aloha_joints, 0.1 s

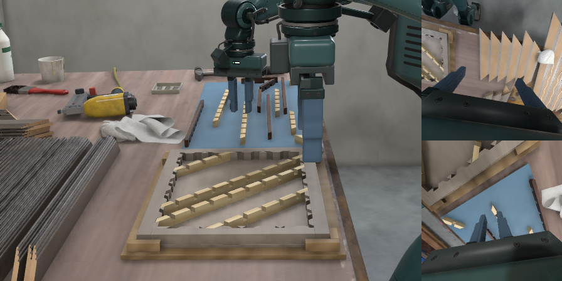R joints 99 66 -105 107 -89 83 -32, 432 -326 101, 0 -1 -100, 95 -30 0, 23. L joints 1 96 22 114 106 -108 27, 328 420 266, 0 -1 -100, 1 100 -1, 110. Torso joints 361. Base. Camera 380 1216 516, 8 -95 -30, -100 -7 -4
[0.015, 1.681, 0.391, 1.989, 1.855, -1.884, 0.478, 1.00, 1.720, 1.150, -1.828, 1.872, -1.555, 1.440, -0.551, 0.21, 0.361, 0.000, 0.000, 0.000]

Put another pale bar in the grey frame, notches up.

[0.015, 1.678, 0.389, 1.991, 1.851, -1.884, 0.479, 1.00, 1.753, 1.254, -1.869, 1.798, -1.559, 1.441, -0.833, 0.21, 0.362, 0.000, 0.000, 0.000]
